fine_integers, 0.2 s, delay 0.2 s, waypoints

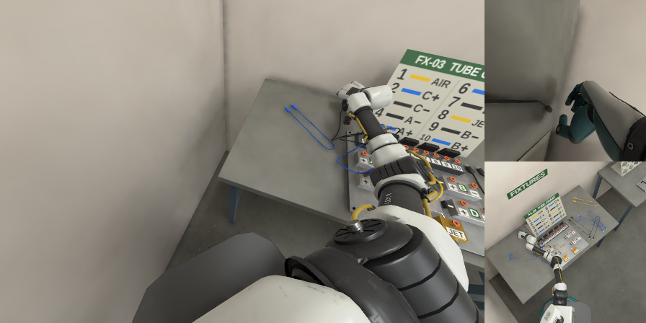R 489 -809 44, 15 -77 -62, 98 18 0, 11, tips 18 29 106, 18 65 107, 7 44 74, -9 40 66, -21 39 60. Base. Head -27 48. Camera 141 -42 487, 46 -30 -84, -45 -89 7
48868,-80906,4412,14985,18003,-7259,1074,1775,2859,10624,1751,6510,10738,658,4356,7397,-943,4011,6630,-2120,3862,5978,0,0,0,-4687,8382

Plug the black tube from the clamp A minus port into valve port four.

48958,-81174,4012,14907,18062,-7216,1065,1774,2787,10709,1730,6476,10722,656,4365,7417,-945,4010,6635,-2077,3869,5902,-7,10,1,-4655,8379
